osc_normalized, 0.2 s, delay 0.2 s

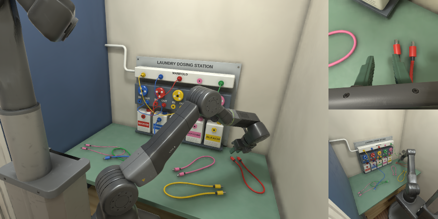R 644 -391 96, 46 34 -82, 58 -81 -2, 30. Base. Camera -345 -300 663, 89 31 -35, 34 -94 4

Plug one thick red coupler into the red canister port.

[0.033, 0.010, -0.093, 0.007, -0.004, 0.013, 0.45, 0.000, 0.000, 0.000]
